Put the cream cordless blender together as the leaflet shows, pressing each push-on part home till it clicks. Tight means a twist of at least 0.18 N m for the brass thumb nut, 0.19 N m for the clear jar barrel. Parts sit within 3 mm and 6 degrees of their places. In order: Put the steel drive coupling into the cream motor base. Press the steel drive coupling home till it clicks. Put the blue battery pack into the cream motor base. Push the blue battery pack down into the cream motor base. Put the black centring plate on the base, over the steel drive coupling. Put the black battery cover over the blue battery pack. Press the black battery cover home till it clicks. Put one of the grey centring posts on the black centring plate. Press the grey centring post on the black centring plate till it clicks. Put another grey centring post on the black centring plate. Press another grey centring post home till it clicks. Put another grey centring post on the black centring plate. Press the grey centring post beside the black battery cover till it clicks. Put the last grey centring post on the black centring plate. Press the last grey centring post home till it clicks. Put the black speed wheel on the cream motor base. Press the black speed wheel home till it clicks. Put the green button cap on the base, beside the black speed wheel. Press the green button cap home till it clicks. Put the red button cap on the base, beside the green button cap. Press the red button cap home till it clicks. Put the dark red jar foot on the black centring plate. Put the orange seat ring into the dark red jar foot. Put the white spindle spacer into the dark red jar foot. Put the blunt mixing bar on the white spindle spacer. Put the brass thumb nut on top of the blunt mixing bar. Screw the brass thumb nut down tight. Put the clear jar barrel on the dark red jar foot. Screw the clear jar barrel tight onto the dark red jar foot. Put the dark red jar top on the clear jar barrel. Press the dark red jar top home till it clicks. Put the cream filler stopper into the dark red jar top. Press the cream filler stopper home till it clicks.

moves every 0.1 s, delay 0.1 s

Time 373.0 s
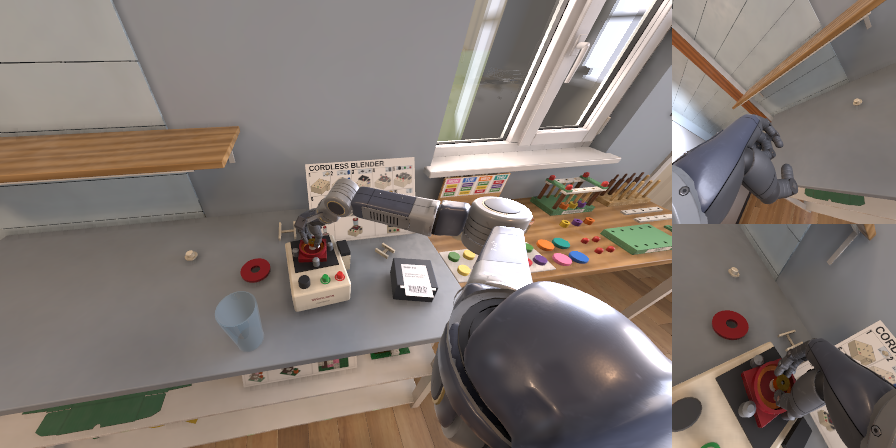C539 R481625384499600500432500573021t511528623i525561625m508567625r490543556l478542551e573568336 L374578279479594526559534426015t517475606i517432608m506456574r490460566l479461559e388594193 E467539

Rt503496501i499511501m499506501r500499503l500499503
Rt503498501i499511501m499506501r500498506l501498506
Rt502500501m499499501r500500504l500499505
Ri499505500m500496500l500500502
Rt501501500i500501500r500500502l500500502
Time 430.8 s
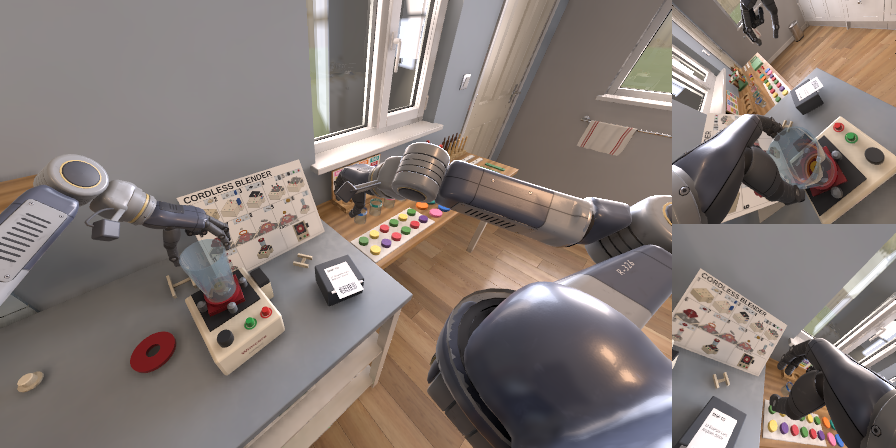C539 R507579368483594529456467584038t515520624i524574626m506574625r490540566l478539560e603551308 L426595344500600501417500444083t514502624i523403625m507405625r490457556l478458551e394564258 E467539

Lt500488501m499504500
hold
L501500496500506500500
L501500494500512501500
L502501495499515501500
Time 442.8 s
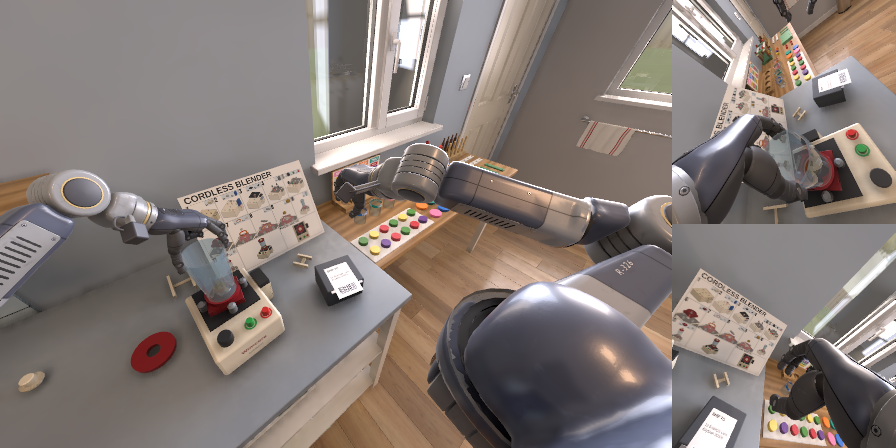C539 R507579368483594529456467584038t515520624i524574626m506574625r490540566l478539560e602551309 L426596343500600500438500422086t519503625i523402625m505402625r491460558l479459553e389564252 E467539

L499500499500516500500i501505501r499499499
L500500498500515500500
L501499497500513500500
Lt494489501i501508502r500499499l500499500
L500499497500504500500
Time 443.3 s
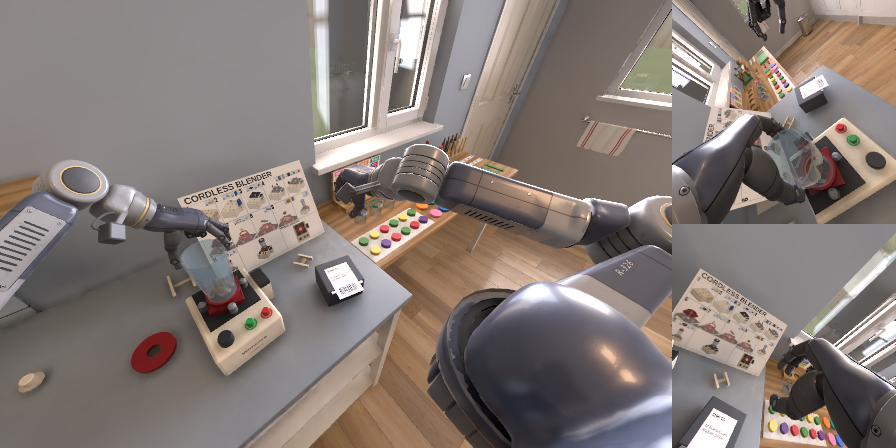C539 R507579368483594529456467584038t515520624i524574626m506574625r490540566l478539560e603551308 L426596343500600500421500439086t514503624i524401625m506403625r490459557l478459551e392565256 E467539

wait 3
Lt496488501i500507501r500499500
hold
L499500498
hold
hold
L500500497500507500500t497488501
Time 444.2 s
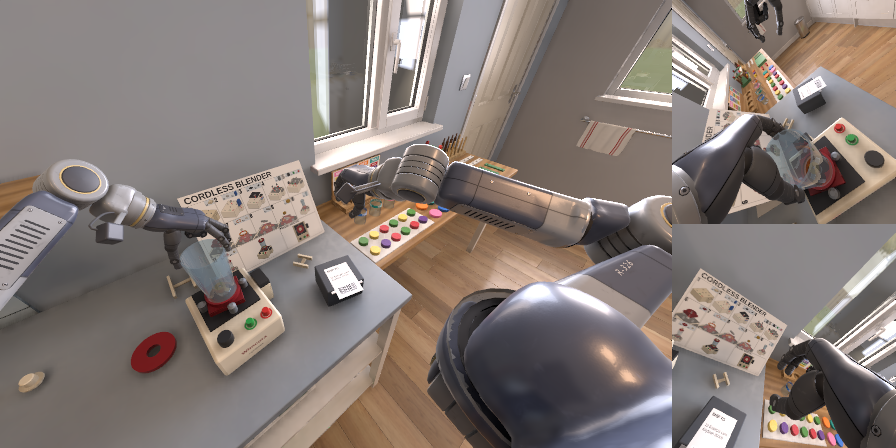C539 R507579368483594529456467584038t515520624i524574626m506574625r490540566l478539560e602551308 L426596343500600500420500440086t514503624i524401626m506403625r490457556l478458551e393565256 E467539

L500500497500514500500
L500500498500517500500
L500499497500517501500
L500499496500517501500
L500499496500516500500
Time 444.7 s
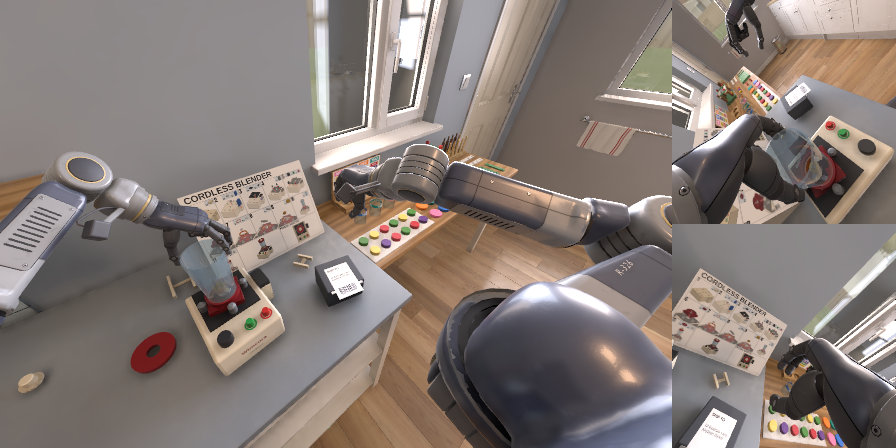C539 R507579368483594529456467584038t515520624i524574626m506574625r490540566l478539560e602551308 L426596343500600500408500461086t514502625i523401625m506403625r490457556l478458551e397564261 E467539

L500499496500512500500
L499499498500498500500
L499499499
hold
Lt499490501i499507501
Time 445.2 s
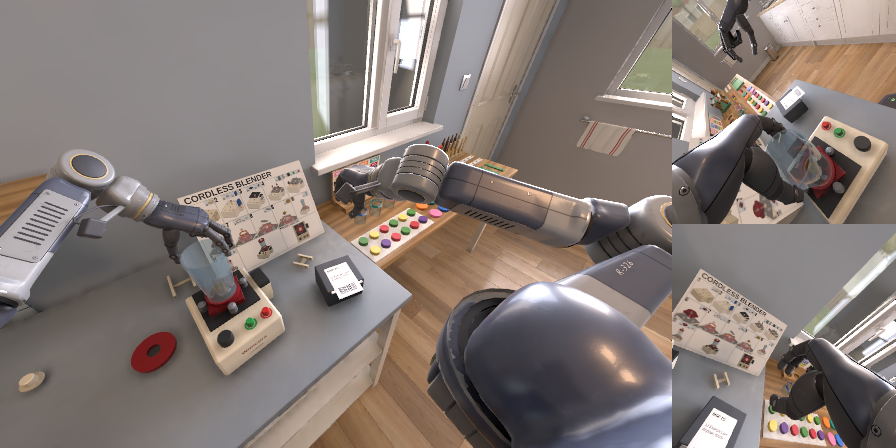C539 R507579368483594529456467584038t515520624i524574626m506574625r490540566l478539560e602551309 L426596343500600500406500466086t513502624i525401625m507402625r490457556l478458551e399564264 E467539

hold
Lt500492501i499506501m500506501
Lt500497500i500502500m500502500
L500499498500498501500t499500500i500499500m500499500
L500499498500488501500t499502500i500498500m500498500
L500499498500477500500t500503500i500496500m500497500
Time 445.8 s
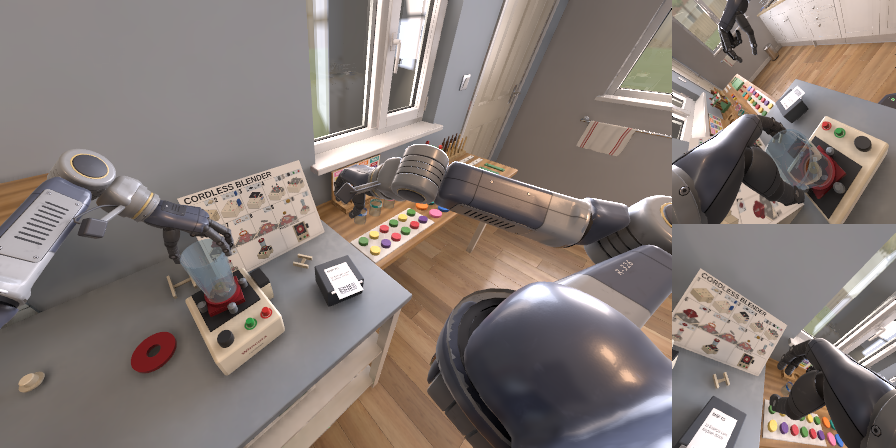C539 R507579368483594529456467584038t515520624i524574626m506574625r490540566l478539560e602551308 L426596343500600500406500465088t513504624i525401625m507401625r490457556l478458551e399564263 E467539

L500499497500466500500t500503500i500496500m500496500e478503474
L500499498500457500500t501506499i499496499m500494500r500502504l500500502
L500499498501455500500t502505499r500501503l501502505
L501499498501459499500t502504499r500503504l501504504
L501499498501471499500r500501505l501502505
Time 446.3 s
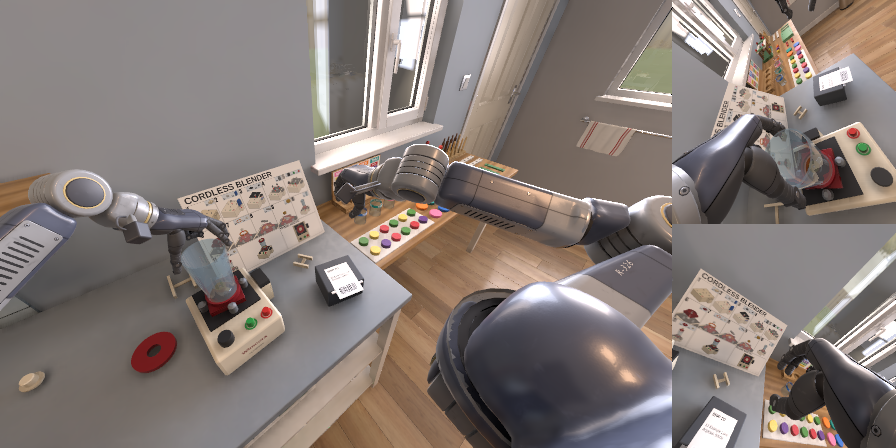C539 R507579368483594529456467584038t515520624i524574626m506574625r490540566l478539560e603551309 L426596343499600500448499415096t513510623i524395624m507394625r490459559l478458553e389564251 E467539

Lt501501500m499500500l500500503e498491498
L500499499500497500500r500499503l500500503
Lr500500502
Lr500500502
Ll500500501
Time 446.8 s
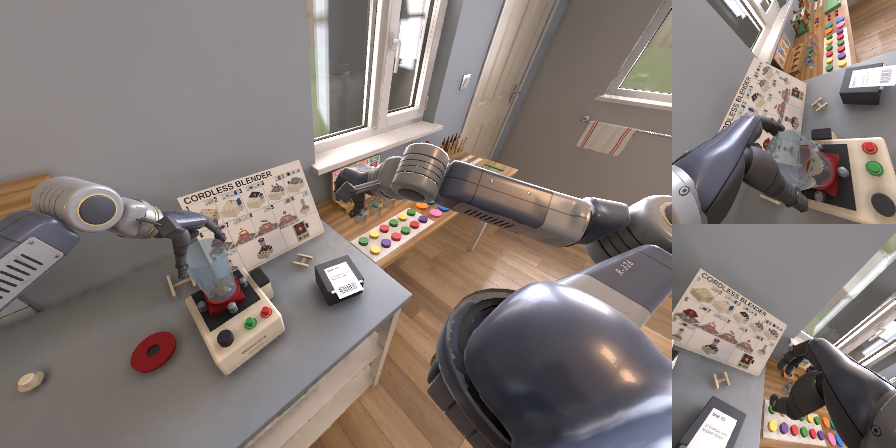C539 R507579368483594529456467584038t515520624i524574626m506574625r490540566l478539560e602551309 L426596343499600500472500404096t515512623i524395624m506394625r490460565l479461559e387561248 E467539

hold
L500500499
L501500499
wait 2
Lt500499500i500501500m500501500
Lt500495501i500509501m500506500
